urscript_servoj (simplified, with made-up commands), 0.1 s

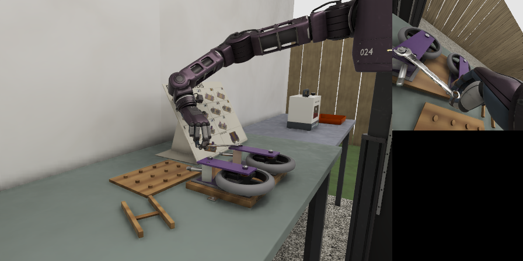R joints 74 46 -106 57 139 -68 -109, 494 -255 97, -1 4 -100, -18 98 4, 12, tips 12 26 104, 20 51 105, 4 51 105, -9 36 47, -18 35 42. Torso joints 776. Base. Camera 836 448 307, -41 -89 -21, -91 42 1
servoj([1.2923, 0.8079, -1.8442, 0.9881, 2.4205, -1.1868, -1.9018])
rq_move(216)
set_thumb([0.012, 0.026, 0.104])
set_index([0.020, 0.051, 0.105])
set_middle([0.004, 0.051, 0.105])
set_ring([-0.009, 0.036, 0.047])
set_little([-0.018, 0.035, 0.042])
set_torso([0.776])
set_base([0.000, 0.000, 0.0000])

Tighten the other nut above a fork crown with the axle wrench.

servoj([1.3002, 0.8586, -1.8738, 1.0059, 2.4702, -1.1221, -1.8603])
rq_move(253)
set_thumb([0.014, 0.042, 0.099])
set_index([0.019, 0.043, 0.103])
set_middle([0.005, 0.044, 0.102])
set_base([0.000, 0.000, -0.0001])
